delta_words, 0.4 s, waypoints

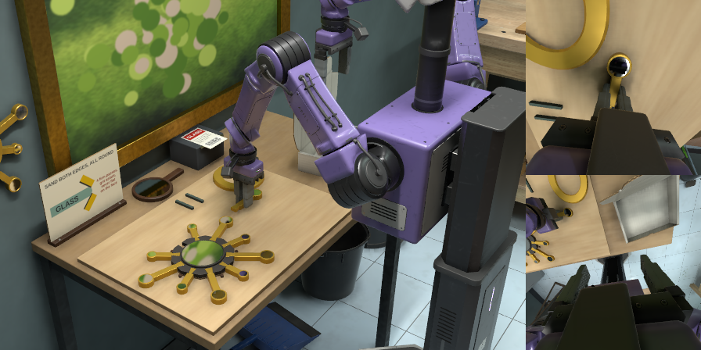R 171 701 1648, 0 100 0, 62 0 78, 94. L -55 1008 1544, 0 100 0, 81 0 -59, 15. Base. Camera 1035, 0 52 86, 100 1 0

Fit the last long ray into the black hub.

R right 0 L left 3 up 31 near 2 ccw 1 close 15 B500500500
